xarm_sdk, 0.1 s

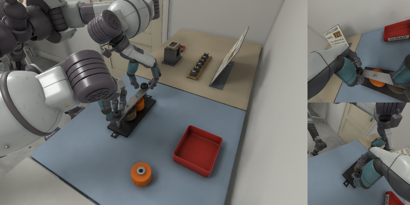R 703 -95 948, 0 1 -100, -33 95 1, 37, tips 21 29 153, 34 86 154, 9 87 154. L 703 88 946, 0 0 -100, -78 -62 0, 38, tips 21 -28 153, 34 -87 154, 9 -87 154. Base. Camera 1019 -399 1373, -36 65 -67, 87 49 0
right.set_servo_cartesian([703.4, -95.5, 948.1, 179.6, 0.2, -161.0])
right.set_gripper_position(268)
right.move_thumb(20.8, 28.7, 152.8)
right.move_index(33.9, 86.2, 154.2)
right.move_middle(8.7, 87.0, 154.2)
left.set_servo_cartesian([702.8, 88.3, 945.7, 179.9, 0.3, -51.5])
left.set_gripper_position(271)
left.move_thumb(21.3, -28.4, 152.8)
left.move_index(33.8, -86.6, 154.1)
left.move_middle(9.1, -87.0, 154.4)
base.move(0.0, 0.0, 0.0)

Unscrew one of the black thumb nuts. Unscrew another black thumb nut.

right.set_servo_cartesian([702.2, -94.7, 948.1, 179.6, 0.2, -180.5])
right.set_gripper_position(271)
right.move_thumb(21.0, 28.6, 152.6)
right.move_index(33.5, 86.0, 154.1)
right.move_middle(8.8, 87.6, 154.3)
left.set_servo_cartesian([702.6, 89.3, 945.7, 179.9, 0.3, -71.0])
left.set_gripper_position(269)
left.move_thumb(21.4, -27.9, 152.7)
left.move_index(33.9, -86.9, 154.1)
left.move_middle(8.5, -86.8, 154.4)
base.move(0.0, 0.1, 0.0)
